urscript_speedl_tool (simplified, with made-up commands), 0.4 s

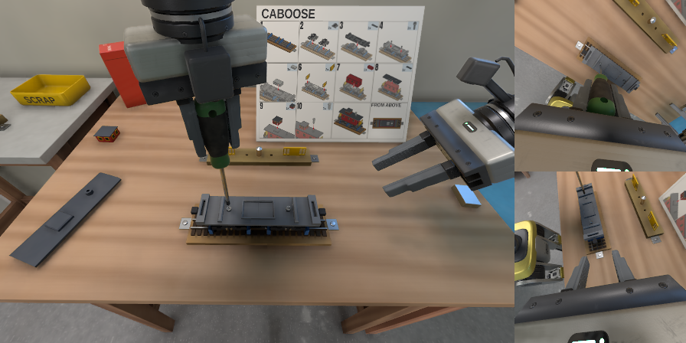R 201 254 221, -71 71 3, 5 0 100, 43. L -50 175 208, 1 100 0, 93 0 37, 32. Base. Head 0 48. Camera 386, 0 74 67, 100 0 0

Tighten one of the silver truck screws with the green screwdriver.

right: speedl(in_tool([0.000, 0.000, 0.000, 0.00, 0.00, 0.00]), a=5)
right: rq_move(156)
left: speedl(in_tool([0.000, 0.000, -0.001, 0.00, 0.00, -0.30]), a=5)
left: rq_move(204)
set_base([0.000, 0.000, 0.000])
set_head([0.00, 0.00])
